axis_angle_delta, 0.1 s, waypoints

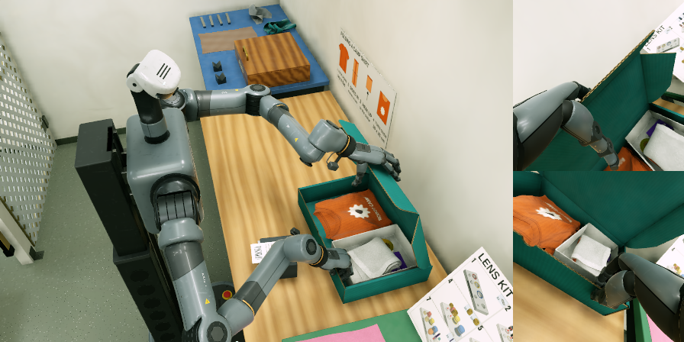R 490 -263 75, 7 0 -100, 100 -2 7, 0, tips 17 39 124, 24 53 124, 6 55 124, -13 56 121. L 645 -143 320, 27 -9 -96, -92 27 -29, 96, tips 17 16 120, 29 -105 124, 6 -105 124, -18 -105 121. Base. Camera 150 -935 1214, 12 71 -69, 97 -23 -6

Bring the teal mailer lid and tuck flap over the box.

right position: 0.0 0.0 0.1; rotation: -0.30 0.36 0.88 0.4; thumb: 0.4 1.6 -0.6; index: -0.1 -1.0 -0.4; middle: 0.0 -0.4 -0.2; ring: 0.0 -0.3 -0.1
left position: -0.4 -0.1 -0.4; rotation: 0.35 0.29 0.89 0.7; thumb: 0.0 -0.1 0.0; index: 0.0 0.1 0.1; middle: 0.0 0.1 0.1; ring: 0.1 0.1 0.0
